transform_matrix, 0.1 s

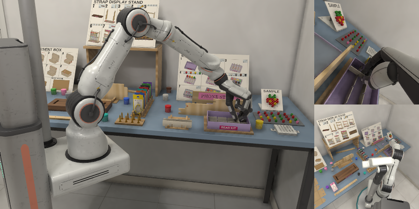R 747 -140 50, 4 -7 -100, 74 -67 8, 0, tips 21 56 176, 34 76 178, 9 76 178, -14 61 79, -31 60 72. Base. Camera -269 -929 543, 54 77 -34, 82 -57 1
matrix: 0.675 0.737 0.039 0.747 0.737 -0.672 -0.070 -0.140 -0.026 0.076 -0.997 0.050; gripper: 0.000; thumb: 0.021 0.056 0.176; index: 0.034 0.076 0.178; middle: 0.009 0.076 0.178; ring: -0.014 0.061 0.079; little: -0.031 0.060 0.072
base: 0.000 0.000 0.000

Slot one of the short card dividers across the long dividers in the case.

matrix: 0.675 0.737 0.039 0.747 0.738 -0.672 -0.070 -0.140 -0.025 0.076 -0.997 0.045; thumb: 0.022 0.062 0.174; index: 0.032 0.073 0.177; middle: 0.008 0.073 0.176; ring: -0.015 0.061 0.079
